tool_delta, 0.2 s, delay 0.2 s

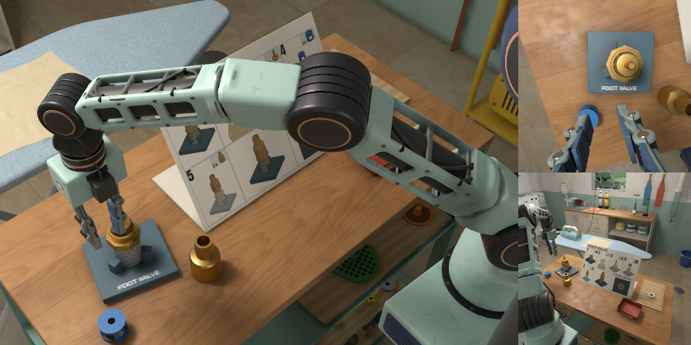R -250 887 650, 0 100 1, 75 0 67, 34. Base. Camera 1097, 0 75 66, 100 -1 0

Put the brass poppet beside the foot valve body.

R552550518500500500500
